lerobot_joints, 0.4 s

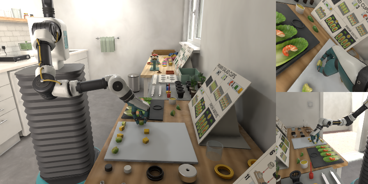R joints 6 45 93 43 -59 4, 476 -478 30, 0 0 -100, 100 -3 0, 9, tips 15 29 124, 16 63 125, 7 44 67, -10 40 59, -21 40 54. Torso joints 347. Base. Camera 353 -1228 434, 14 94 -32, 99 -15 -2
{"j1.pos": 5.6, "j2.pos": 45.1, "j3.pos": 92.9, "j4.pos": 42.8, "j5.pos": -58.5, "j6.pos": 4.2, "grip.pos": 9, "thumb_x.pos": 15.2, "thumb_y.pos": 29.3, "thumb_z.pos": 124.0, "index_x.pos": 15.7, "index_y.pos": 62.7, "index_z.pos": 125.1, "middle_x.pos": 6.8, "middle_y.pos": 44.1, "middle_z.pos": 67.2, "ring_x.pos": -9.8, "ring_y.pos": 40.1, "ring_z.pos": 59.2, "little_x.pos": -21.4, "little_y.pos": 40.4, "little_z.pos": 53.7, "t1.pos": 346.7, "forward.pos": 0.0, "left.pos": 0.0, "turn_left.pos": 0.0}

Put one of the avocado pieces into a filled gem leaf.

{"j1.pos": 5.3, "j2.pos": 47.7, "j3.pos": 96.7, "j4.pos": 45.5, "j5.pos": -60.7, "j6.pos": 4.6, "grip.pos": 0, "thumb_x.pos": 15.9, "thumb_y.pos": 39.4, "thumb_z.pos": 121.5, "index_x.pos": 17.2, "index_y.pos": 52.3, "index_z.pos": 122.1, "middle_x.pos": 6.9, "middle_y.pos": 45.1, "middle_z.pos": 62.5, "ring_x.pos": -9.9, "ring_y.pos": 41.0, "ring_z.pos": 57.6, "little_x.pos": -21.4, "little_y.pos": 41.4, "little_z.pos": 51.6, "t1.pos": 346.7, "forward.pos": 0.0, "left.pos": -0.1, "turn_left.pos": 0.0}
